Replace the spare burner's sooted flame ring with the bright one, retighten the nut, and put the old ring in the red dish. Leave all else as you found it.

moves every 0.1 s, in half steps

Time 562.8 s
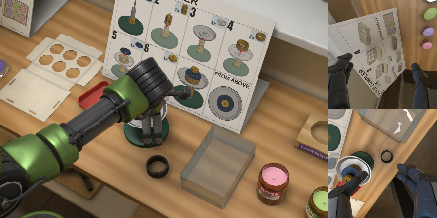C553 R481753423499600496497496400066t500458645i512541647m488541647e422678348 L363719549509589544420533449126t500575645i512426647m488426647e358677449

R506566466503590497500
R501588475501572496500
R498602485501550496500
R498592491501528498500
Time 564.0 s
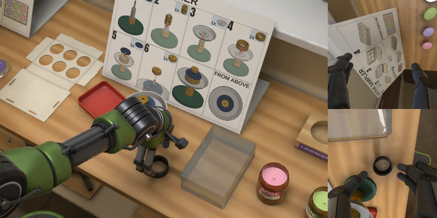C553 R482775418498600498449498414066t500458645i512541647m488541647e422678349 L363719549509589544420533449126t500575645i512426647m488426647e358677449

R501520498
R501530498
R501532498
R501530498
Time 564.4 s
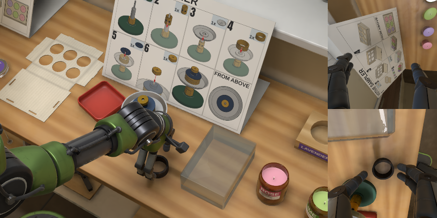C553 R482780418498600498449498414066t500458645i512541647m488541647e424678350 L363719549509589544420533449126t500575645i512426647m488426647e358677449

R499528498
R499520498
R499514498
hold
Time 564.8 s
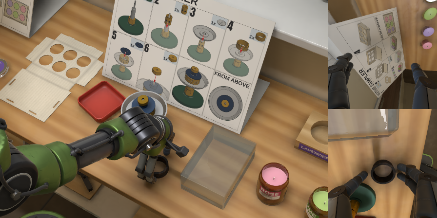C553 R482783418499600498449498414066t500458645i512541647m488541647e425678352 L363719549509589544420533449126t500575645i512426647m488426647e358677449

hold
hold
R500500500t500504500i500496500m500496500
Rt500512500i500488500m500488500
Rt500512500
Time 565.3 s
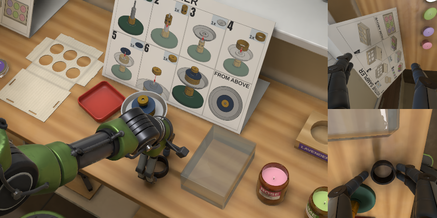C553 R482784418499600498449498414057t500462646i512537647m488537647e426678353 L363719549509589544420533449126t500575645i512426647m488426647e358677449

Rt500504499i500497499m500497499
Rt500506499i500496499m500495499
Rt500511497i500492498m500492498
R499498498m500491498
R499490498t500513497i500489498m500489498
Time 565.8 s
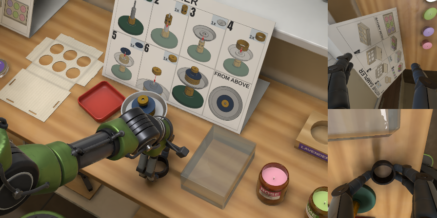C553 R482784418498600498449498414046t500469645i512532646m488532646e426678353 L363719549509589544420533449126t500575645i512426647m488426647e358677449

R499482498
R499470498
R499464498m500489498
R501464498
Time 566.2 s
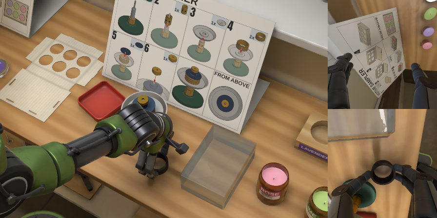C553 R482779418499600498449498414046t500469645i512531646m488532646e424678351 L363719549509589544420533449126t500575645i512426647m488426647e358677449

R501470498
R501480498
hold
hold
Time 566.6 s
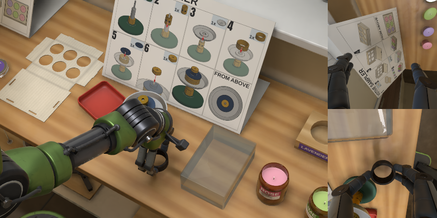C553 R482776418499600498449498414046t500469645i512531646m488532646e422678349 L363719549509589544420533449126t500575645i512426647m488426647e358677449

hold
R498484499
R498466499
R493434502
R486408506501496498500
